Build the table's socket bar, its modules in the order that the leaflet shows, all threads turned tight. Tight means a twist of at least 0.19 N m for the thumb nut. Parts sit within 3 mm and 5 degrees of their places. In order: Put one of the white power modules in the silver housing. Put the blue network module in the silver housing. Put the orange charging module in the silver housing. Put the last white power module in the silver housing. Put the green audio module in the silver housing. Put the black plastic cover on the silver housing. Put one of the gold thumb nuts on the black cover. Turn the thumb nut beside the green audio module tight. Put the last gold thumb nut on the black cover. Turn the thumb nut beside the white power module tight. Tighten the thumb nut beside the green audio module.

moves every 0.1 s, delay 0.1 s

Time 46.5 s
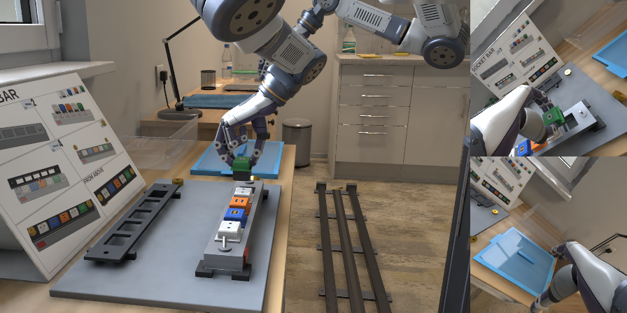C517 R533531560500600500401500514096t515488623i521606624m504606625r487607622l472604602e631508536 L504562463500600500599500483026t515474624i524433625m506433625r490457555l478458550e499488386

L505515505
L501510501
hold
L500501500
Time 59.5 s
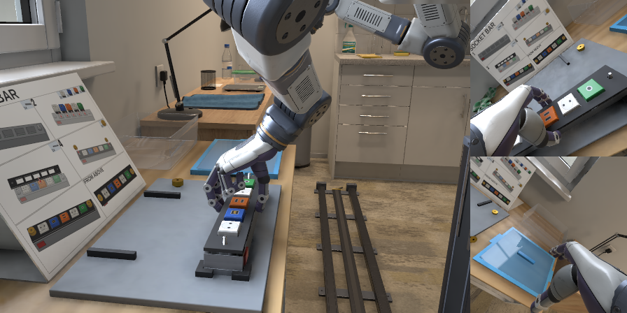C517 R533531560500600500401500514096t515488623i521606624m504606625r487607622l472604602e631508536 L501575439500600501599500484058t515490624i524417625m506417626r490457556l478458551e506489363

Lt500507500i500493500m500493500r500502506l501502505
Li500497500m500497500r500504505l500502504
L500499500r500502505l501501506
L500494500r500499503
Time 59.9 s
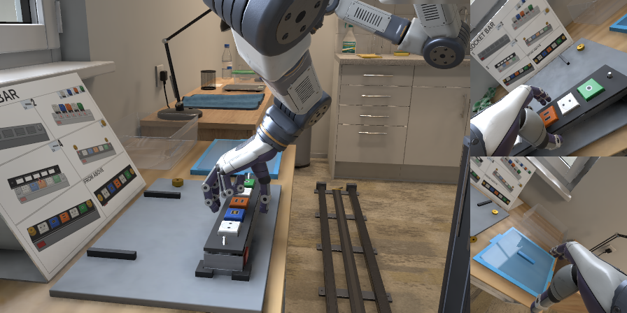C517 R533531560500600500401500514096t515488623i521606624m504606625r487607622l472604602e631508536 L501575439500600501599500484072t515497624i524409626m506410626r490460561l478460555e506489363

L500487500r500499503l501500504
L500480500r500500502l500500502
L500477500e495489497
L500478500r500501501e494488497
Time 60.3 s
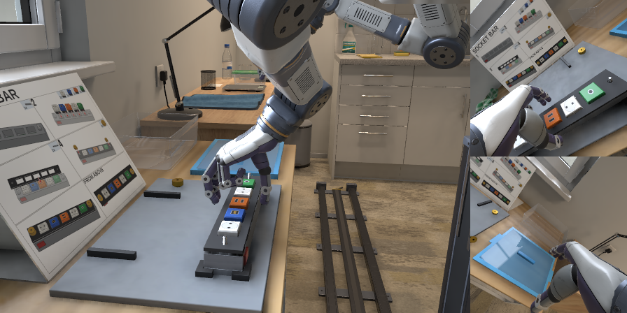C517 R533531560500600500401500514096t515488623i521606624m504606625r487607622l472604602e631508536 L501569439500600501599500484072t515497624i524409626m506410626r490459565l479461559e505487362

L500481500
L500488500
hold
hold
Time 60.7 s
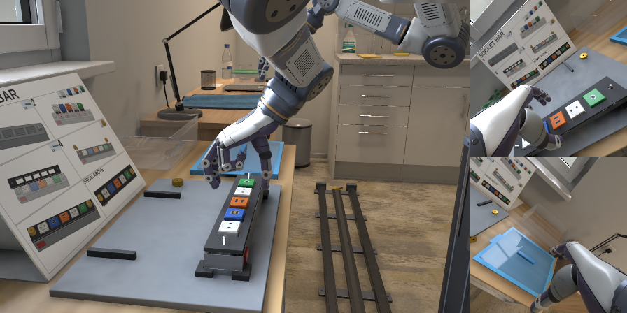C517 R533531560500600500401500514096t515488623i521606624m504606625r487607622l472604602e631508536 L501564439500600501599500484072t515497624i524409626m506410626r490460566l478461559e504484361

hold
L500500500
Lt500503500i498496500m499510498
Lt500508500i495490500m498532484
Lt500512499i493488499m499541464
Lt501511499i494490498m501532454
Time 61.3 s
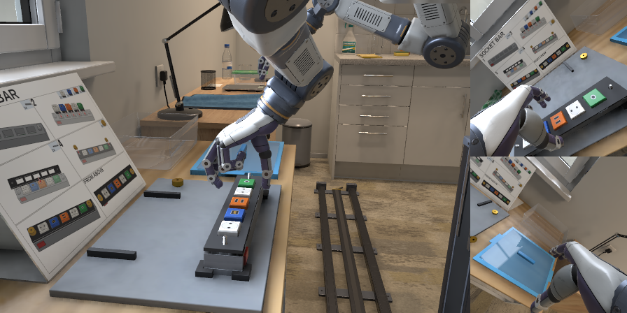C517 R533531560500600500401500514096t515488623i521606624m504606625r487607622l472604602e631508536 L501564439500600501599500484071t515501625i522404626m505425621r490460566l478461559e504484361

hold
Lt500503499i498498499
Lm500501496
hold
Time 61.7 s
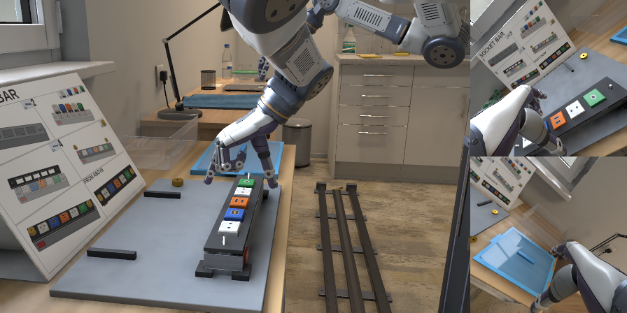C517 R533531560500600500401500514096t515488623i521606624m504606625r487607622l472604602e631508536 L501564439500600501599500484071t515512623i515395624m506456576r490460566l478461559e504484361

L500500504t500485501i500510501m500500499
L502499513t500483501i500512501
L504499525t500485501i500513501
L506499536t500487500i500512500e494513535
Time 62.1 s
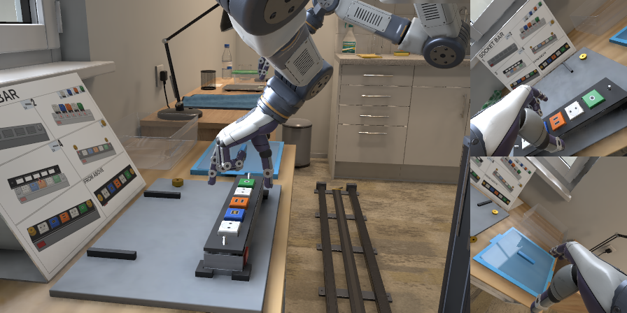C517 R533531560500600500401500514096t515488623i521606624m504606625r487607622l472604602e631508536 L502564441500600501599500484054t515500624i515405625m506457574r490460566l478461559e503485362

L507500544t500485500i500512500e494515545
L508501551t500486500i500511500e496516551
L509503554500499500500t500490500i500512500e500517554
L509505556t500499500i500504500e504517556
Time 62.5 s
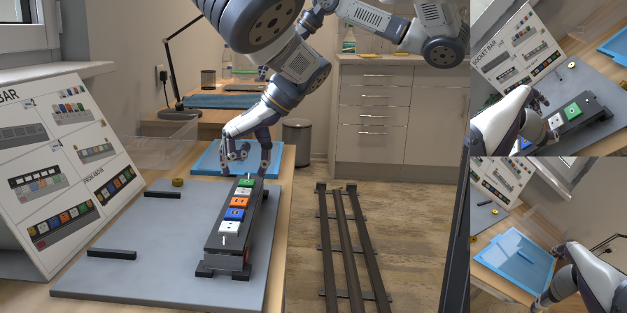C517 R533531560500600500401500514096t515488623i521606624m504606625r487607622l472604602e631508536 L504564459500600501599500484028t515481624i515421626m506457574r490460566l478461559e501492383

L510507556t500501500i500503500e508516556
L509509556t500499500i500504500e512514554
L509510554t501490498i501512498m500500498r500500498l500500498e514512552
L508511549500500501500t500498500i500503500m501500500r500500501l501500500e517512547
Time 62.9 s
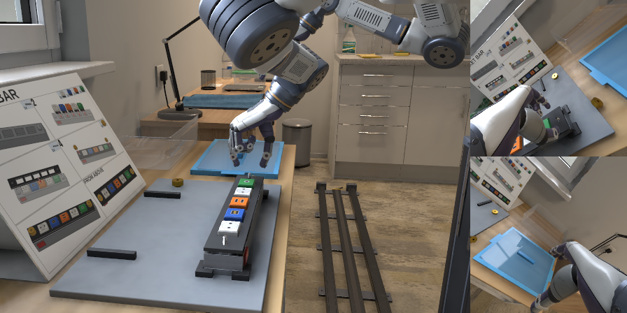C517 R533530560500600500401500514096t515488623i521606624m504606625r487607622l472604602e631508536 L508567480500600500599500485023t515480624i515427626m506457574r490460566l478461559e505497403

L507511542m500500501r500500501e521515537
L506510535l500500501e525518527
L505508528500500500500e524517520
L503506521e519513515
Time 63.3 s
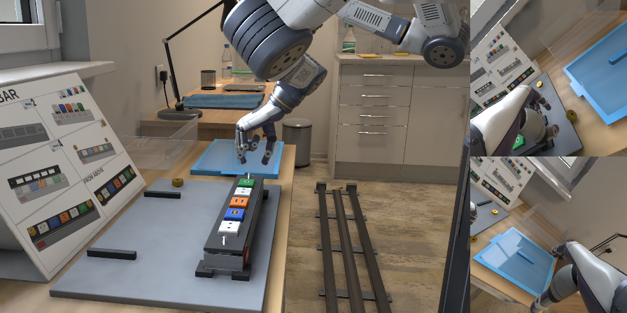C517 R533531560500600500401500514096t515488623i521606624m504606625r487607622l472604602e631508536 L510570495500600500599500485020t515478624i515429626m506457574r490460566l479461559e511502413

L502505514e514509510
Le510507503
hold
L500500500e506506497
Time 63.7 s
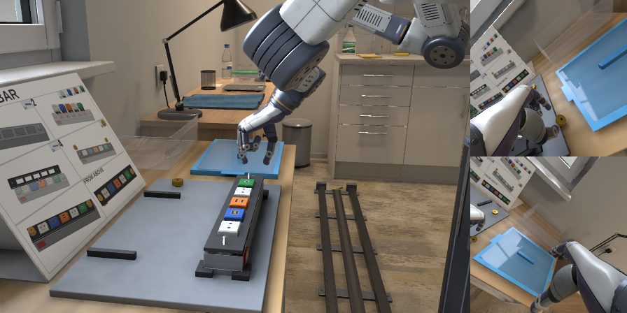C517 R533531560500600500401500514096t515488623i521606624m504606625r487607622l472604602e631508536 L511572501500600500599500485021t515479624i515429626m506457574r490460566l478461559e518506418

Le507507497
Le508508497
hold
hold
